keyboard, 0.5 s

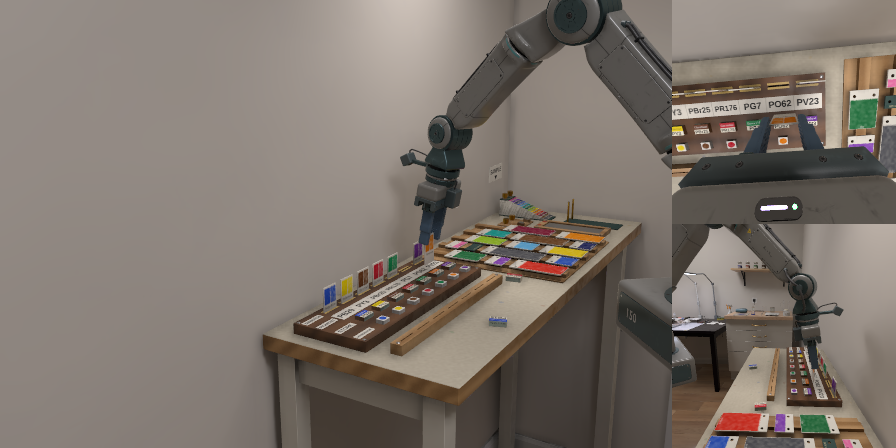R 187 412 1462, -16 98 10, 57 0 82, 39. Base. Camera 491, -1 25 97, 100 2 0

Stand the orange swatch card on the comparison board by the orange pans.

> a40 f10 w20 x5
